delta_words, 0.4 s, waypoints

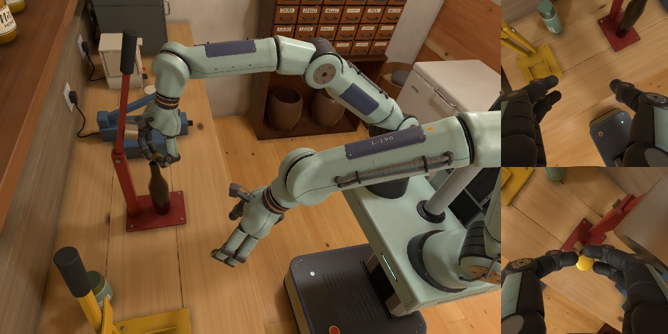R -214 652 628, -25 95 -17, -74 -8 67, 14, tips 0 -21 159, 15 6 159, -15 25 161. L 9 653 397, -46 88 9, 20 0 98, 90, tips 0 57 177, 15 -56 179, -15 -55 178. Camera 909, 6 72 69, 100 -9 0

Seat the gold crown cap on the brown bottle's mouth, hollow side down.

R left 9 down 11 near 5 close 14t500502498i500500500m500496498 L right 0 open 1t500500500i500500500m500500500
